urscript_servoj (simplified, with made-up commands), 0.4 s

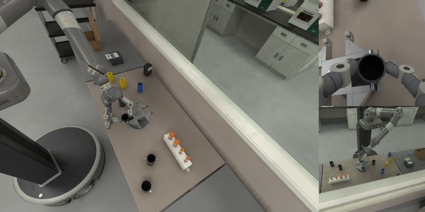R joints -33 73 -52 126 -62 -8 -75, 440 -304 101, 3 -68 -73, -86 36 -37, 39, tips 0 -33 176, 30 95 176, 0 30 178, -30 95 176. Torso joints 766. Camera 226 -703 788, 48 38 -79, 72 -69 11
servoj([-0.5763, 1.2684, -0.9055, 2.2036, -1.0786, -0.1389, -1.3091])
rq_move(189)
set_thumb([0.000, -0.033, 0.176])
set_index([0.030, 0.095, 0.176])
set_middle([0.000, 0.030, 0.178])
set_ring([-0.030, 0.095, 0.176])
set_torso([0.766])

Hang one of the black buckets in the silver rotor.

servoj([-0.5802, 1.2934, -0.9028, 2.1939, -1.0578, -0.1523, -1.3039])
rq_move(215)
set_thumb([0.000, -0.020, 0.172])
set_middle([0.000, 0.010, 0.171])
